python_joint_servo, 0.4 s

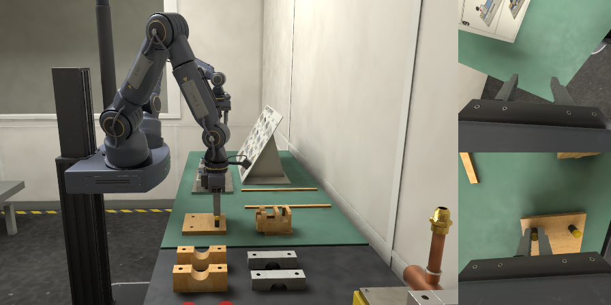R joints 13 32 -20 115 -16 26 -15, 363 -374 34, 0 0 -100, -1 -100 0, 12. L joints 72 24 61 108 -47 63 -59, 382 387 162, 1 0 -100, -93 -38 0, 60. Torso joints 582. Base. Camera 358 -1364 449, 4 97 -24, 100 -4 0
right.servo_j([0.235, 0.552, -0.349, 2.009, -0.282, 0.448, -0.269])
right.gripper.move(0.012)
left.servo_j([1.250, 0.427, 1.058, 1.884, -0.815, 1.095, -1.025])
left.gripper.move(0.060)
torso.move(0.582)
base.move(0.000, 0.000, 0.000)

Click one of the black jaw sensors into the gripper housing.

right.servo_j([0.163, 0.388, -0.362, 2.011, -0.296, 0.621, -0.254])
right.gripper.move(0.000)
left.servo_j([1.251, 0.426, 1.059, 1.885, -0.814, 1.094, -1.026])
